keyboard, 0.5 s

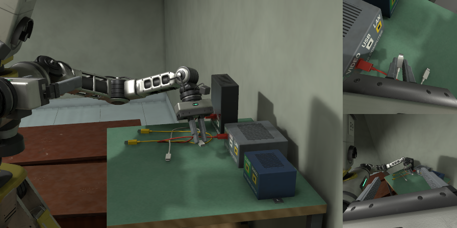R -241 231 813, 42 7 90, 91 -8 -42, 110. L 78 545 1230, 18 82 -55, -95 0 -31, 15. Base. Camera 1462, -1 35 94, 100 2 0

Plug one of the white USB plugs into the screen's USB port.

L> d3 r16 w59 q33 x15
